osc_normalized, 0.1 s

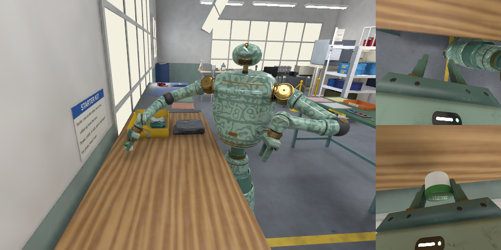R 523 -569 901, 41 -31 -86, 62 78 2, 55. L 337 231 999, 13 -24 -96, -87 -49 1, 50. Base. Camera 1321 380 1518, -79 -49 -36, -53 85 2

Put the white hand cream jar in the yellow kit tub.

[-0.056, -0.037, 0.020, -0.001, -0.004, -0.017, 0.18, 0.000, 0.000, 0.000, 0.000, 0.000, 0.000, 0.10, 0.000, 0.000, 0.000]
